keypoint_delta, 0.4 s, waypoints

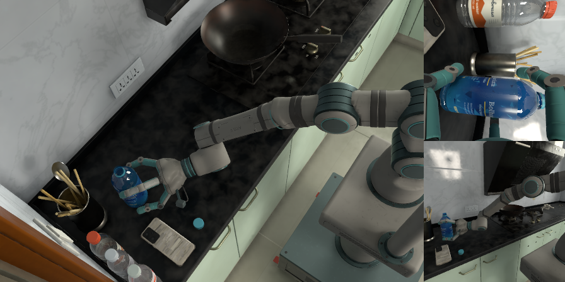R -373 1144 504, -94 14 -30, -26 -86 44, 122, tips 0 -80 179, 54 31 179, -61 35 179. Camera 2047, -9 86 50, 99 10 0

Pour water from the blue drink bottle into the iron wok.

R500500500499496502501504498i493496500m500500500
